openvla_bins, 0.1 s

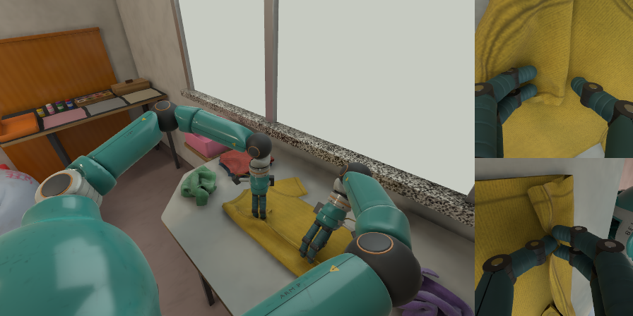R 185 252 615, -47 88 10, -61 -24 -75, 0, tips 0 -5 142, 12 6 145, -12 5 145. L 76 164 772, 8 84 54, 18 -54 82, 37, tips 0 28 145, 12 -27 147, -12 -27 147. Base. Camera 598, -8 -83 -56

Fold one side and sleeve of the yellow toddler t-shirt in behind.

128 128 128 128 128 128 0 128 128 128 128 128 128 128 128 128 128 128 128 128 128 128 75 128 128 128 128 128 128 128 128 128 128 128 128
